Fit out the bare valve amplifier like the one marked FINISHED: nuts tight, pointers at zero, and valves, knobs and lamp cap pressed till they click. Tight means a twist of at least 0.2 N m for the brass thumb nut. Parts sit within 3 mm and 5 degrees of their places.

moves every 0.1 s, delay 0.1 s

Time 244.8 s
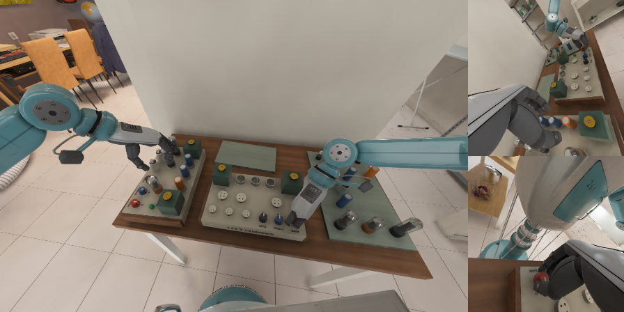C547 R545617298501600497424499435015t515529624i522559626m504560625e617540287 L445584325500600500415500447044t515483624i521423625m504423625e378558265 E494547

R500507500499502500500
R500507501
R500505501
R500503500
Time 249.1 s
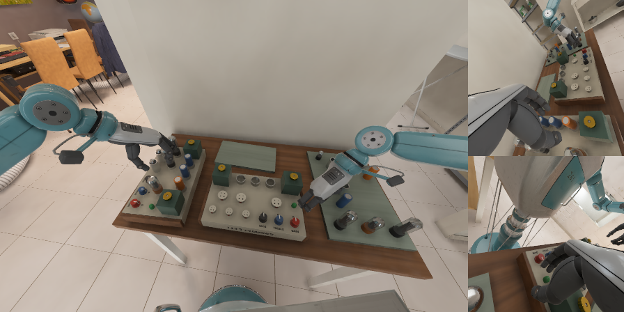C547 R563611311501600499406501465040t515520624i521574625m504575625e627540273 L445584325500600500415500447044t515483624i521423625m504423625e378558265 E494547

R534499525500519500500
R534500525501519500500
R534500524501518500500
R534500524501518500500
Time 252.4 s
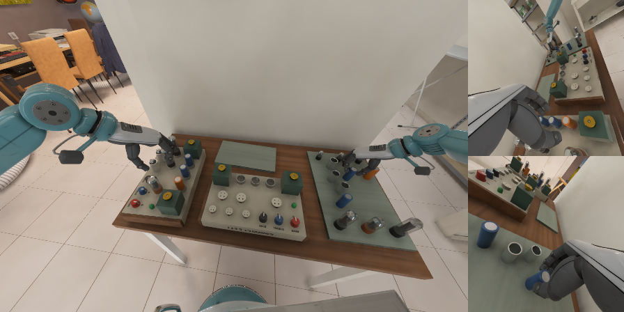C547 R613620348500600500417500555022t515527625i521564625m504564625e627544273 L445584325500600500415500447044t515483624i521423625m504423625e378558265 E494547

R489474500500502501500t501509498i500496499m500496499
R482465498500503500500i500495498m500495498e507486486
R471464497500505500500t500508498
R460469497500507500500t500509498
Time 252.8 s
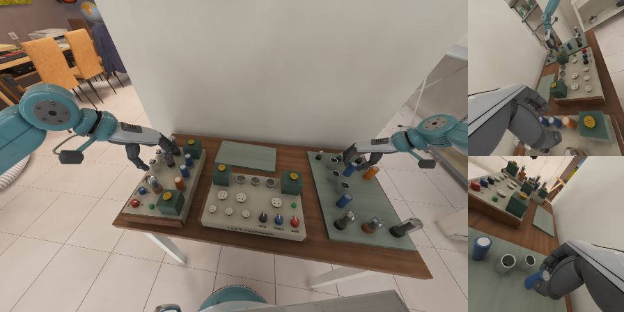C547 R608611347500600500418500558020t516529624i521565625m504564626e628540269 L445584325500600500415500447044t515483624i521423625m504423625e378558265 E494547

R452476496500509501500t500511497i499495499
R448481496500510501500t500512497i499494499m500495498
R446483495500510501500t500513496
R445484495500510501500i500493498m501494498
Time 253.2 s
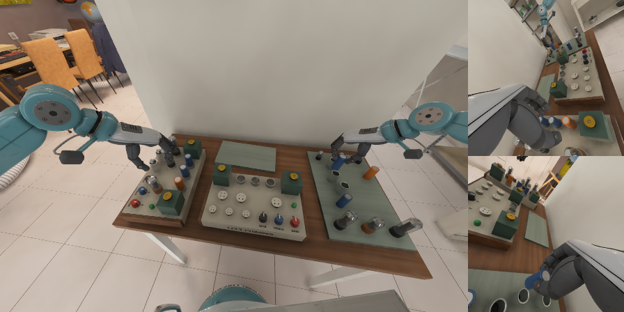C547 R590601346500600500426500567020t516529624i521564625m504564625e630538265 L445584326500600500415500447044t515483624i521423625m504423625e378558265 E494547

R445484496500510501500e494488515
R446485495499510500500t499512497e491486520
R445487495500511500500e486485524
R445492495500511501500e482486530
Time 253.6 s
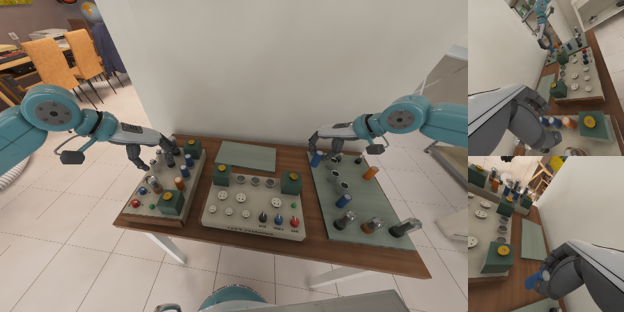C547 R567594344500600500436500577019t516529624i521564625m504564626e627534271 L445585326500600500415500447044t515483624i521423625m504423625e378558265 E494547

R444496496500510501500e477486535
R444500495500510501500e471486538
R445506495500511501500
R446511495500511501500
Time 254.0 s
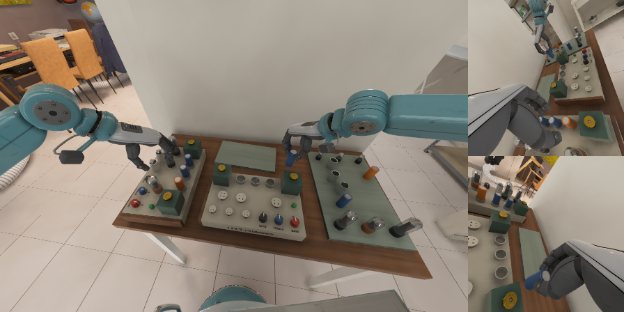C547 R543592342500600500448500585020t515529624i522564625m504564626e618528285 L445584326499600500415500447044t515483624i521423625m504423625e378558265 E494547

R447516495500510501500
R448520495500510500500
R450521496500510500500e448509534
R454520496500509501500e450510527
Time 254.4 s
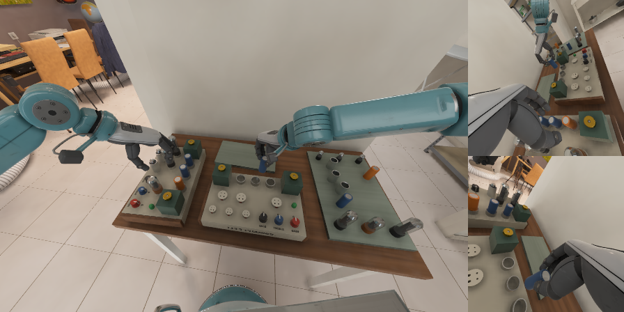C547 R521598339500600500461500592020t515529624i522564625m504564626e599528302 L445584325499600500415500447044t515483624i521423625m504423625e378558265 E494547

R466515497500506501500
R478510498500504500500
R490505499
hold
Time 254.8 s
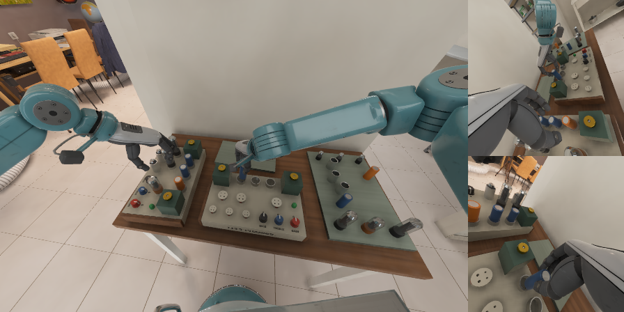C547 R506605338500600500471500596020t515529624i522564625m504564626e583532310 L445584326499600500415500447044t515483624i521423625m504423625e378558265 E494547

R500500500
hold
hold
R499501500501500499500
R499502500
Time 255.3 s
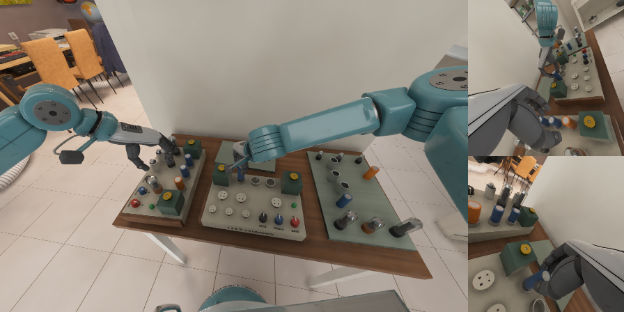C547 R505605338500600500471500596020t515529624i522564625m504564626e582533310 L445584326500600500415500447044t515483624i521423625m504423625e378558265 E494547

R499505500501500498500
R500506500501500498500
R500507500
R500508500t501512497i499494498m500493497
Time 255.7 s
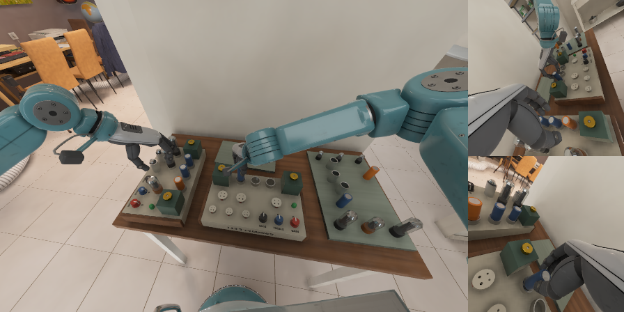C547 R505607338502600501471499596020t515529624i522564625m504564626e580533311 L445584325500600500415500447044t515483624i521423625m504423625e378558265 E494547

R500508500
R500507500
R500505499
R500504499
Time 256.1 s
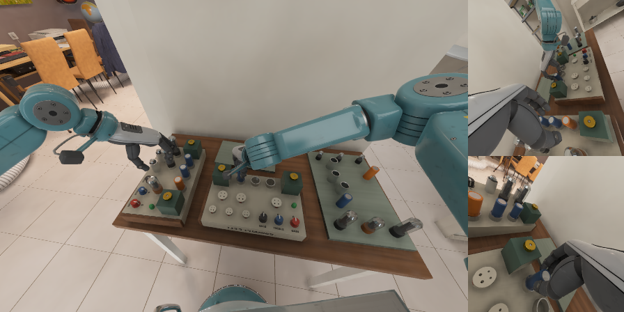C547 R505610338503600502471499596020t516529624i521564625m504564625e580536311 L445584326500600500415500447044t515483624i521423625m504423625e378558265 E494547

hold
hold
hold
Rt500506499i500497500m500497499
R500499499t500501500i500499500m500499500
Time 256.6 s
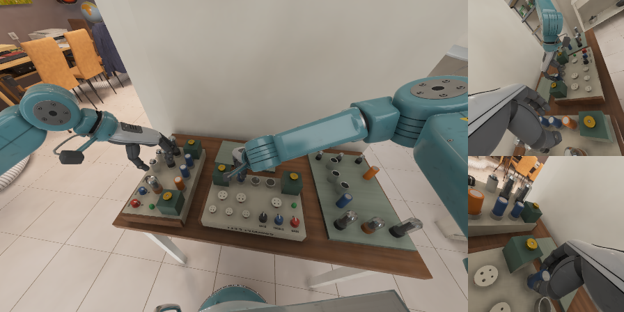C547 R505611338503600501471499596020t516529624i521564625m504563625e579536311 L445584326500600500415500447044t515483624i521423625m504423625e378558265 E494547

Rt500499500i500501500m500501500
R500499499t500499500i500502500m500502500
R500494500t500498500i500503500m500503500
R501488500t500501500i500499500m500499500e502489499
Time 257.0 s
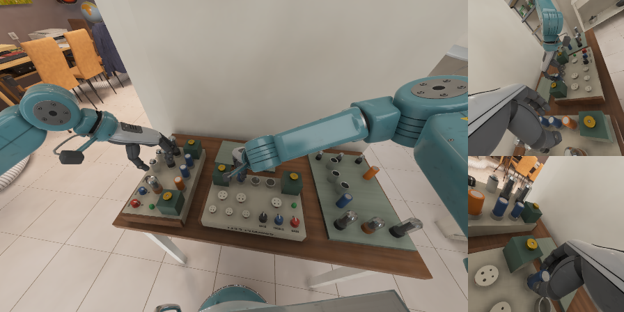C547 R505611337503600501471499596024t516527625i521566625m504565625e580536311 L445584325500600500415500447044t515483624i521423625m504423625e378558265 E494547

R507481499500499500500t500495500i500504500m500505500
R515477497500498500500t500492500i500508500m500508500
R528480494499497500500i500508500
R540487491499496500500
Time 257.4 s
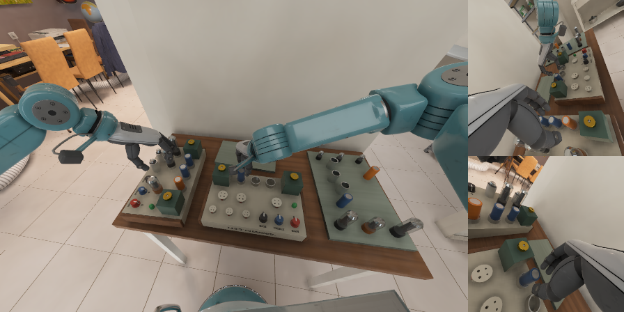C547 R509602337502600502469499595035t516522625i521571625m504571625e584531310 L445584325500600500415500447044t515483624i521423625m504423625e378558265 E494547

R548493490499495500500e552495472
R551495490500494500500e554495465
R551495489500494501500
R551496489499494500500
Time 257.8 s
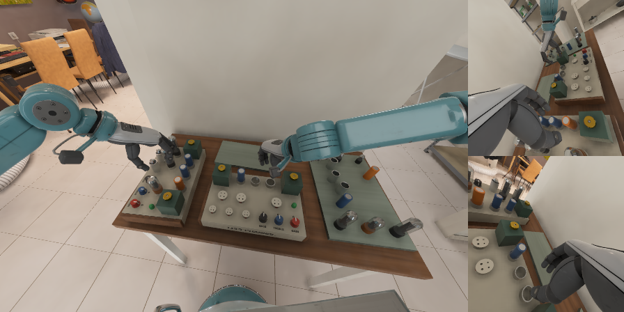C547 R529599333502600502462499592040t515519625i521574625m504574626e604529299 L445584326500600500415500447044t515483624i521423625m504423625e378558264 E494547

R552497489499495500500
R552499489499495500500
R551501489499494500500
R551504489499494500500
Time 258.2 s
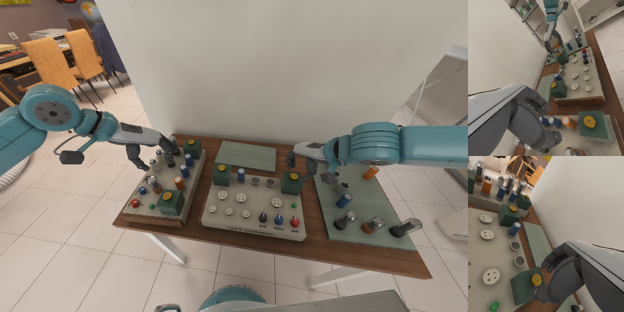C547 R551598328501600501454500589040t515519625i521574625m504574626e624533277 L445585326500600500415500447044t515483624i521423625m504423625e378558264 E494547

R551510489499495500500
R550515490500495500500
R548519490500494500500
R547521490500494500500
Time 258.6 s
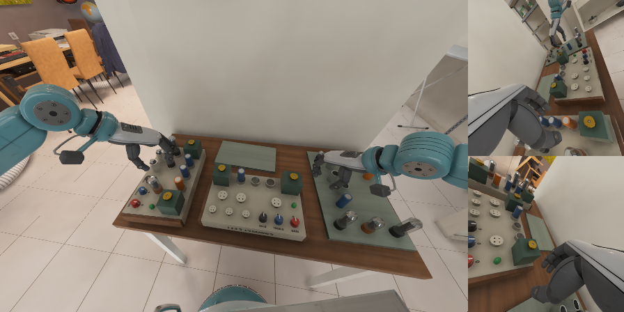C547 R572603324500600501448499585040t515519625i521574625m504574626e633541254 L445585326500600500415500447044t515483624i521423625m504423625e378558265 E494547

R546522490499495499500
R543520491499495499500
R532515494500496500500e499508483
R521509496
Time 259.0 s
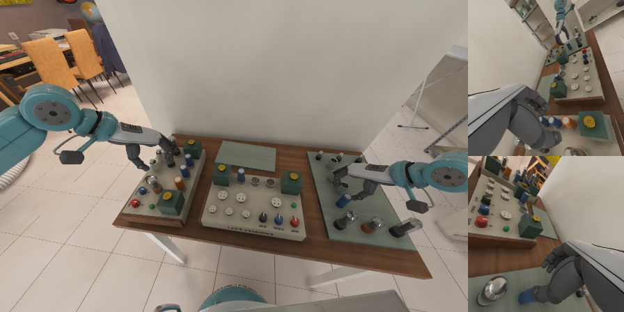C547 R590612320500600500441500581040t515519625i521574625m504574626e635546239 L445585326500600500415500447044t515483624i521423625m504423625e378558265 E494547

R510504498500499499500
hold
hold
hold
R500504500
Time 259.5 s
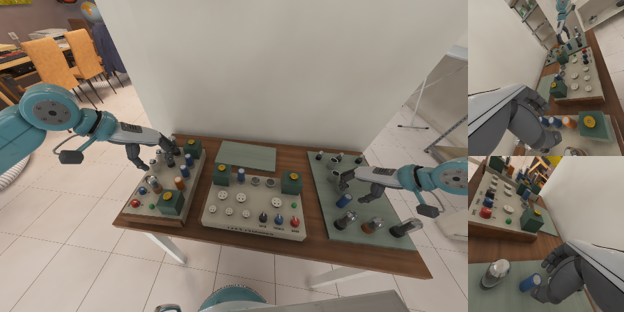C547 R594613319500600500440500580040t515519625i521574625m504574626e634547236 L445584325500600500415500447044t515483624i521423625m504423625e378558265 E494547

R500509500t500505500i500498500m500497500
R500515501t500507500i500495500m500494500e501494508
R499518501t500507500e501492510
R499515500t500506500i500496500m500494500e501494508
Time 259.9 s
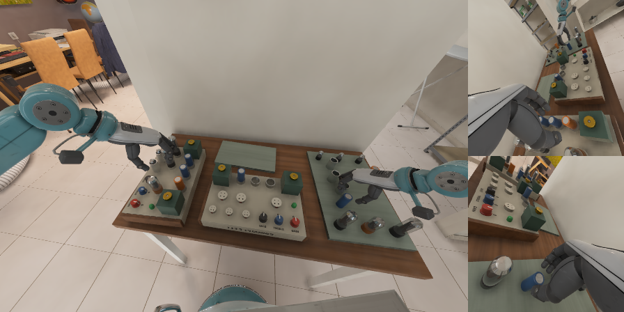C547 R594618319500600500440500580032t516524625i521571625m504570626e635546239 L445584325500600500415500447044t515483624i521423625m504423625e378558265 E494547

R500509500t500505500i500496500m500494500
R500504500t499505500i500496500m500494500
Rt499505500i500496500m500494500
Rt500500499i500495500m500499499
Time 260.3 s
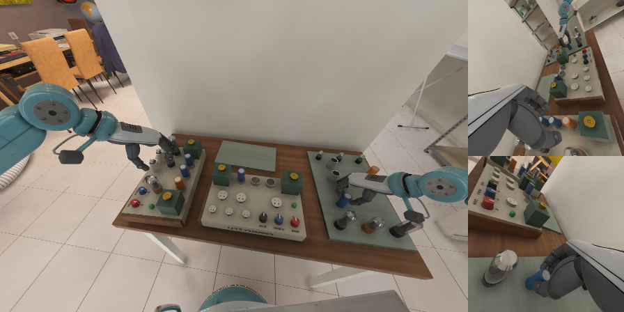C547 R594621319500600500440500580023t516528625i521567625m504565626e635545240 L445584325500600500415500447044t515483624i521423625m504423625e378558265 E494547

Rt500500499i500495500
Rt500507499i500499500m501497499
Rt501513497i500497499m501495499
R497496500t501514497
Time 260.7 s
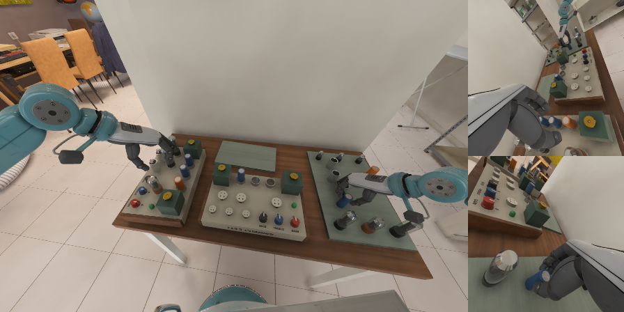C547 R593621319500600500440500580022t515527625i521564626m504564625e635545240 L445584325500600500415500447044t515483624i521423625m504423625e378558265 E494547

R492490502i500495498
R482481505t500511497m500494498
R473473506
R465467508
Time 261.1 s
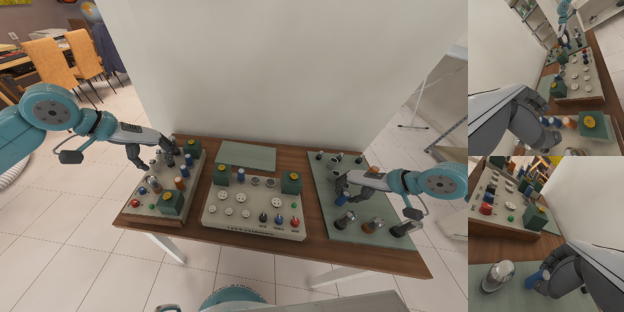C547 R590617320500600500440500580020t515530625i522565625m504564626e635544241 L445584325500600500415500447044t515483624i521423625m504423625e378558265 E494547

R461465509
R459465510t501512497i499494499
R458466510t501513496i499493498m500493497
R458467509t501514496i499492498
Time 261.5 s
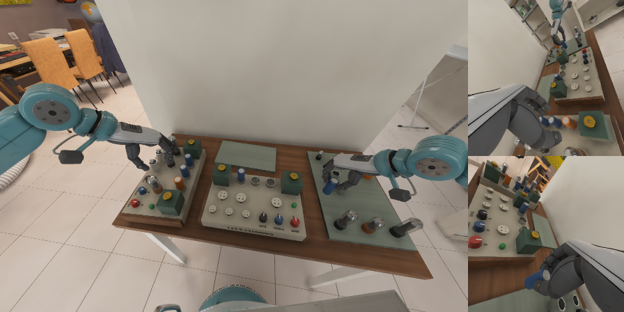C547 R574603323500600500440500580020t515530625i522565625m504564626e634542250 L445584325499600500415500447044t515483624i521423625m504423625e378558265 E494547

R457469509
R455476511e486482544
R452484512t501512497i500494498e480478548
R451495512t500510498i500495499m501494498
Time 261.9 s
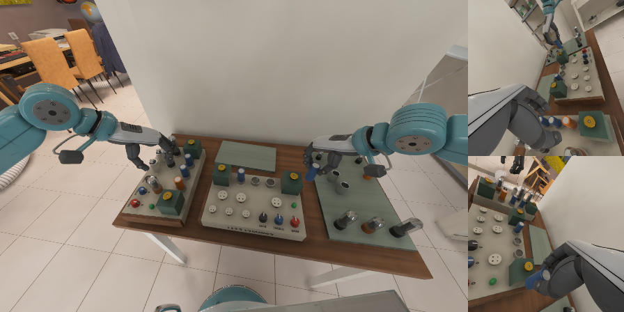C547 R553589328501600500440500580019t516530625i521565625m504563626e627534271 L445584325499600500415500447044t515483624i521423625m504423625e378558265 E494547

R451506511
R453517510t500511497
R456525510t500513496i499494498
R459530509t501514496i499493498m500493497
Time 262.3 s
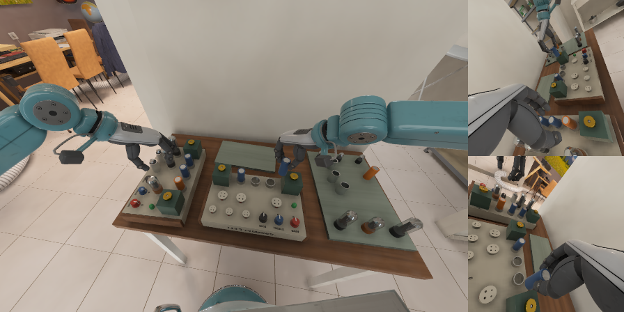C547 R533593333501600500440501580020t516529625i521565625m504563626e614532291 L445584325499600500415500447044t515483624i521423625m504423625e378558265 E494547

R463531508t501515496
R472524506e474511522
R483516504e483506513
R492508502t500514496
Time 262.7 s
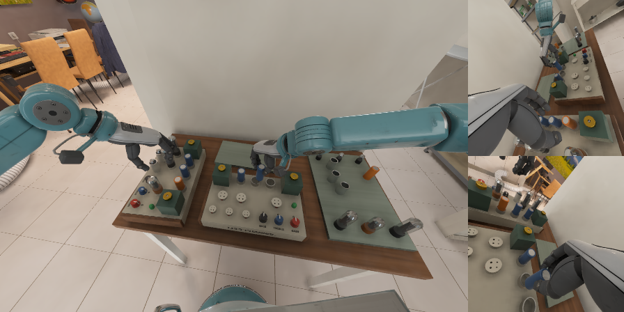C547 R520603335501600499440501580019t516530625i521565625m504563625e604536299 L445584325499600500415500447044t515483624i521423625m504423625e378558264 E494547

hold
hold
hold
hold
R501501500501500500500
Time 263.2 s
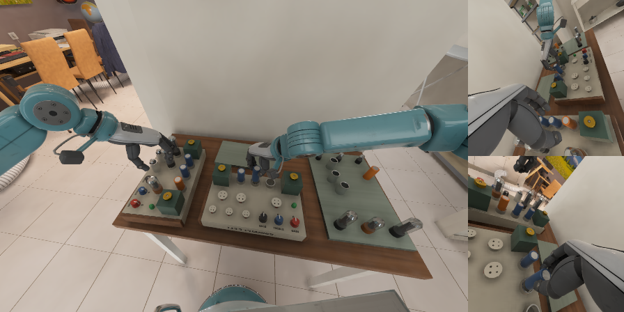C547 R518606336500600500440500580019t516530625i521565625m504563625e602537301 L445584326500600500415500447044t515483624i521423625m504423625e378558265 E494547

R501503500
R501507500501500500500
R501511500502500500500
R501512500
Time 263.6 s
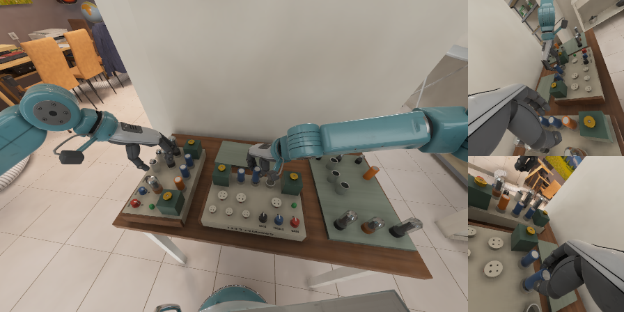C547 R518608336500600502440499580019t516530625i521565625m504563625e602539301 L445584326500600500415500447044t515483624i521423625m504423625e378558265 E494547

R501510500
R500506500
R500504500
hold
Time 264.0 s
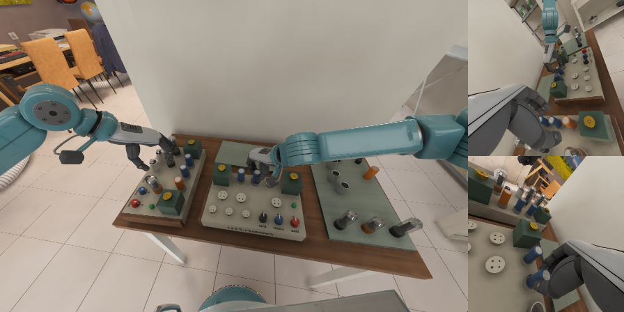C547 R519611336500600502440498580019t516530625i521565625m504563625e602541301 L445584326500600500415500447044t515483624i521423625m504423625e378558265 E494547

hold
R500500500
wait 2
Rt500507498i500496499m500496498
Rt501500500i500499500m500499500
Rt500499500i500501500m500501500
R500499500t500499500i500502500m500502500
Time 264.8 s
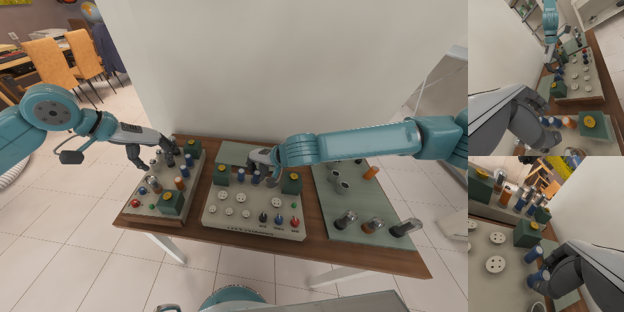C547 R519612336500600502440498580021t516528625i521565625m504564626e602541301 L445584326500600500415500447044t515483624i521423625m504423625e378558265 E494547

R500494500t500499500i500503500m500503500
R501488500t500501500i499500500m501500500
R505479500t500495500i500505500m500505500
R511474501t499491500i500508500m500509500
